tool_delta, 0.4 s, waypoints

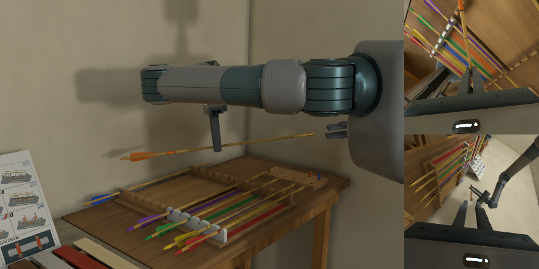R 451 326 1426, -98 10 -14, -4 -93 -37, 24. L 53 371 1367, 12 98 -14, -13 15 98, 7. Base. Camera 581, 0 23 97, 100 0 0

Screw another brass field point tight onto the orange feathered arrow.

R499499567500501500500 L499500500500500500493 B500500500
